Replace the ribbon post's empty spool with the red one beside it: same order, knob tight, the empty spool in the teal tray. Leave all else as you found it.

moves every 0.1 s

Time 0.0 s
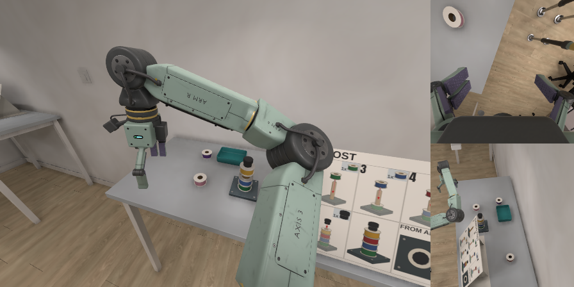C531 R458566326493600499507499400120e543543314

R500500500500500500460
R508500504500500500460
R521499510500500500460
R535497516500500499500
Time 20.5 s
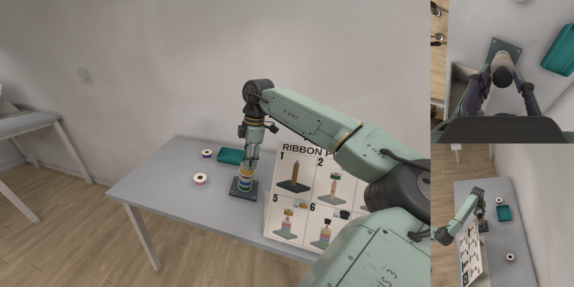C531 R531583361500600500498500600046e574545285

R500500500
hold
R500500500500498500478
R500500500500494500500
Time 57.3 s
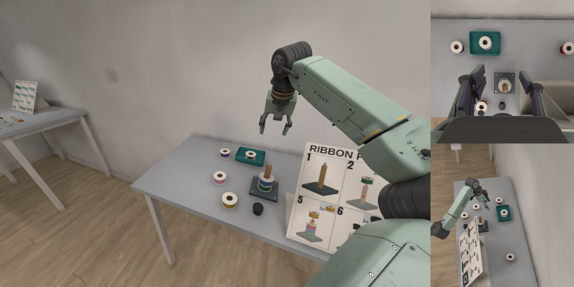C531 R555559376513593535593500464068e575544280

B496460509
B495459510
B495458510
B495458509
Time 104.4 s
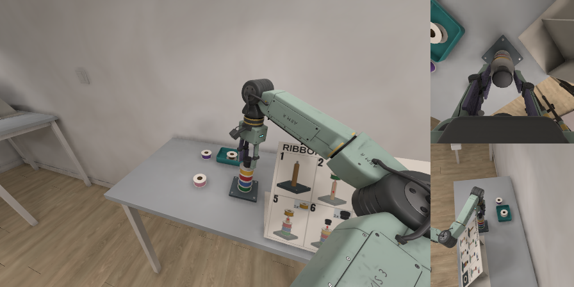C531 R531583360500600500557500418046e576552288

R500500500500445500500e500496498
R500500500500444500500e500499499
R500500500500449500500
R500500500500468500500
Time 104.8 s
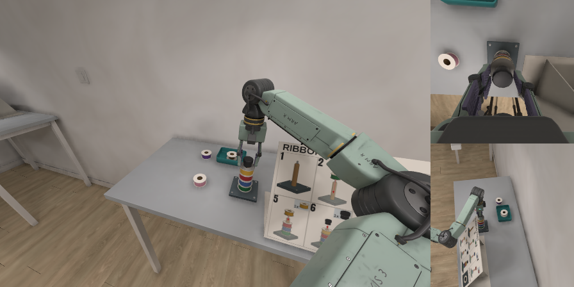C531 R531583360500600500598500481046e576553288

hold
hold
hold
R500500501500506500478
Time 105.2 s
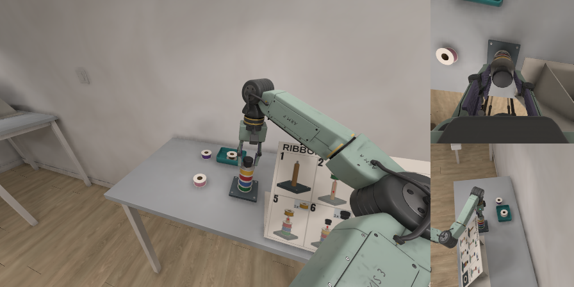C531 R531583360500600500599500484046e576554289

R500500501500514500500
R500500500500531500500
R500500499500546500500
R499500499500554500500
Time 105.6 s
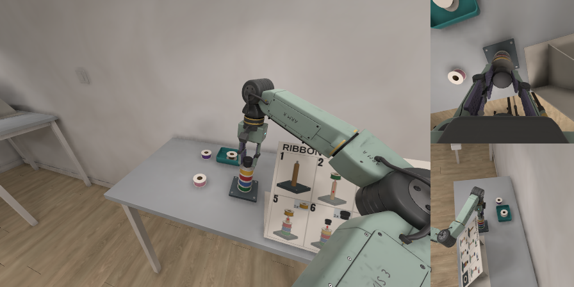C531 R531583360500600500578500437035e576550287

R499500500500556500500e495479490
R499500500500556500500
R499500500500556500500e498492496
R499500500500554500500
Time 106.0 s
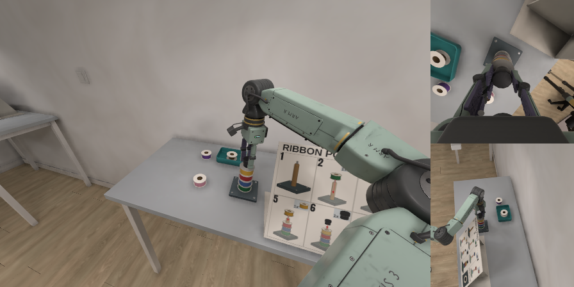C531 R531583360500600500505500400034e574544284

R499500500500554500500e500500500
R499500501500555500500e500500500
R499500501500556500500e501502501
R499500501500555500500e499498499
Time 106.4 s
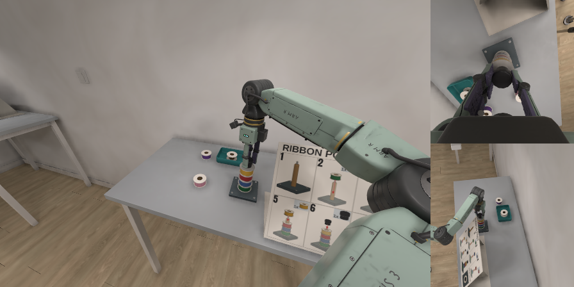C531 R531583360500600500431500428034e574543284

R499501501500555500500e500501500
R500501501500556500500e501502501
R500501501500556500500e502504502
R500501501500555500500e500500500
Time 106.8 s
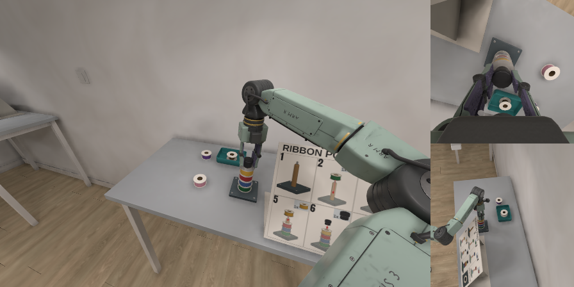C531 R531583360500600500400500503034e574544284

R500501501500556500500e500501500
R500501501500555500500e499499500
R500501501500556500500e500501500
R501501501500555499500e500499499
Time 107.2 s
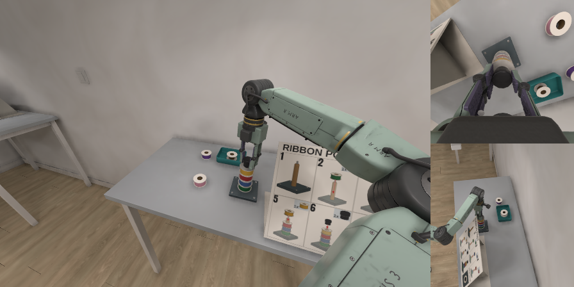C531 R531583360500600500427500568034e574543284

R501501501500551500500e501502501
R501501500500533500500
hold
hold
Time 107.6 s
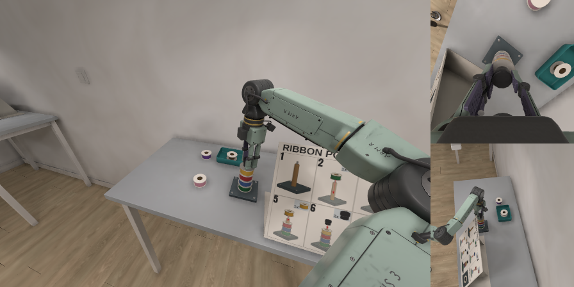C531 R531583360500600500468500595034e574543284

hold
R501500500500495500511
R501500500500486499500
R501500500500469500500
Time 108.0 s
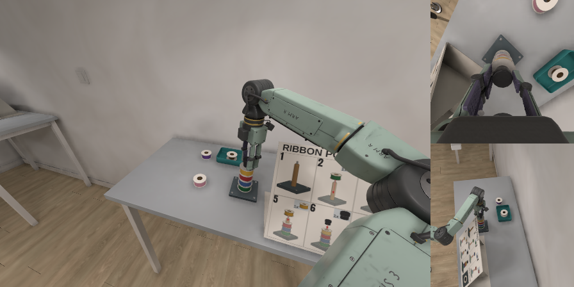C531 R531583360500600500459500591040e574544284

R499500500500453500500e505519509
R500500500500446500500
R499500500500445500500
R500500500500445500500e501508505
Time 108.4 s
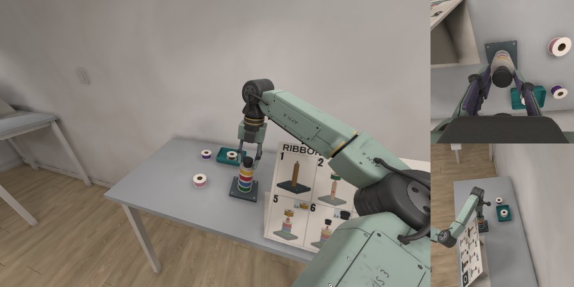C531 R531583360500600500404500529046e576551288

R500501500500445500500e500502502
R500500500500445500500e500502502
R500500500500444500500e500499500
R500500500500444500500e499499501
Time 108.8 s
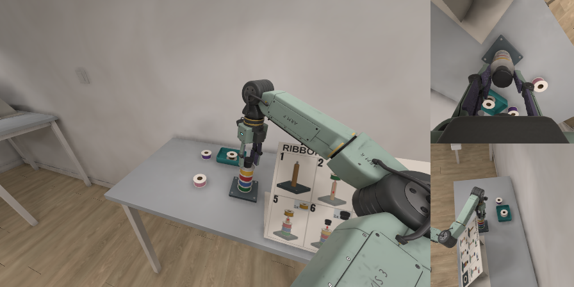C531 R531583360500600500414500449046e576552288

R500500500500445500500e499497499
R500500500500444500500
R500500500500445500500e500498499
R500500500500444500500
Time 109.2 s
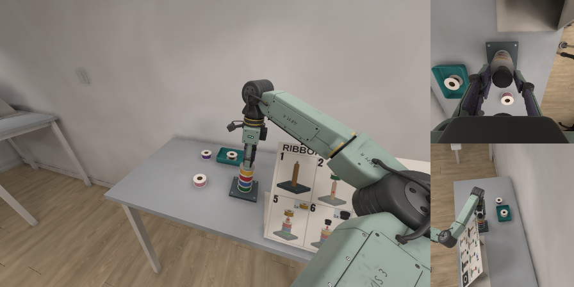C531 R531583360500600500479500402046e576552288

R500499500500445500500e500499499
R500501500500445500500e500499499
R500500500500444500500e499496498
R500500500500446500500e500499499
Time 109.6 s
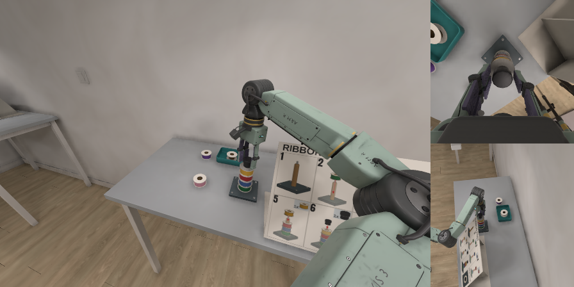C531 R531583360500600500557500418046e576552288

R500500500500444500500e500502501
R500500500500444500500e500500500
R500500500500448500500
R500500500500467500500
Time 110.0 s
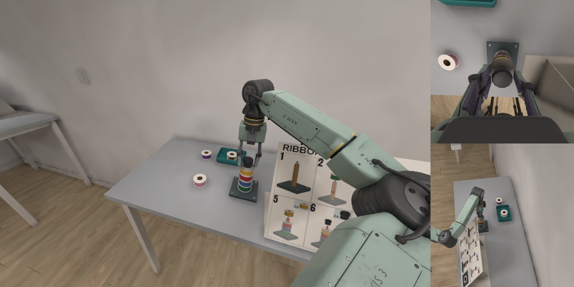C531 R531583360500600500598500481046e576553288

R500501500500488500500
R500500500
hold
R500500500500501500478
R500500500500506500500
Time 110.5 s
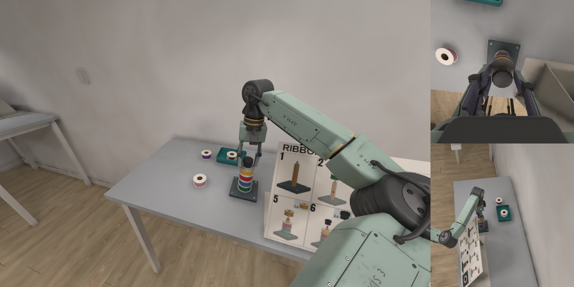C531 R531583360500600500599500485046e577554289

R500500500500514500500
R500500500500530500500
R499500500500546500500e497483492
R500500500500554500500
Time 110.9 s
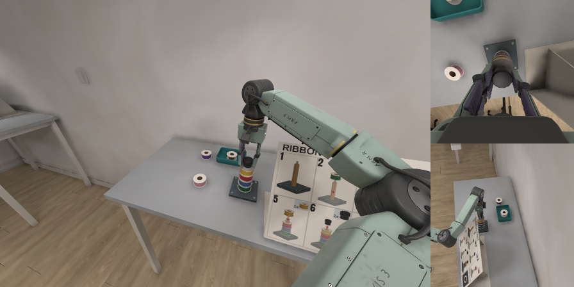C531 R531583360500600500583500445035e576550287

R500500500500555500500
R500500500500555500500
R499500500500555500500e497492496
R499500500500556500500e499498499
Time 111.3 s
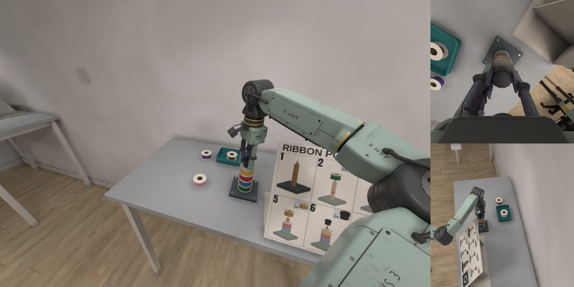C531 R531583360500600500516500401034e574543284

R500500500500556500500e501502501
R500500500500556500500e500499500
R500501501500556500500e500501501
R500501501500555500500e499499500
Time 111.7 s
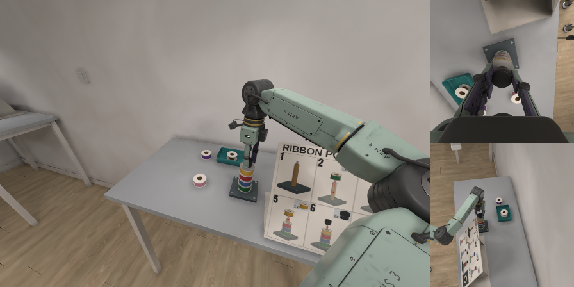C531 R531583360500600500438500421034e574544284

R500501501500555500500e500500500
R500501500500556500500e500498499
R500501500500555500500e500500500
R500501500500555500500e501504502
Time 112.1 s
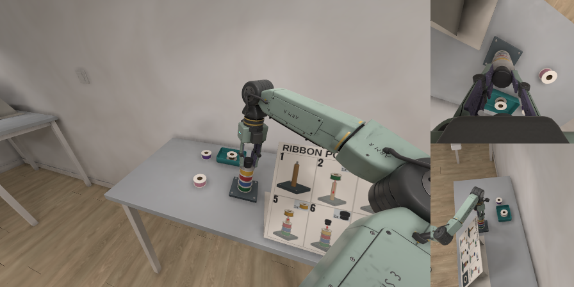C531 R531584360500600500400500492034e574543284

R500501500500555500500e501502501
R500501500500555500500e500501501
R500501500500556500500e499499500
R500501500500556500500e500500500
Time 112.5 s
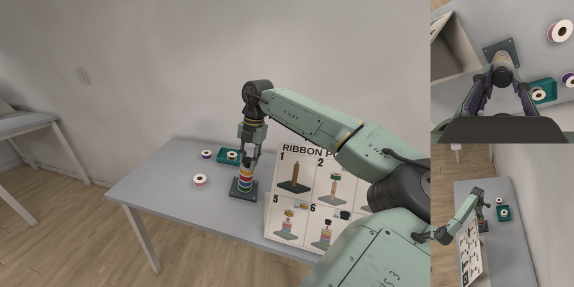C531 R531583360500600500426500568034e574543284

R500501500500552500500e500500500
R500501500500532500500
hold
hold
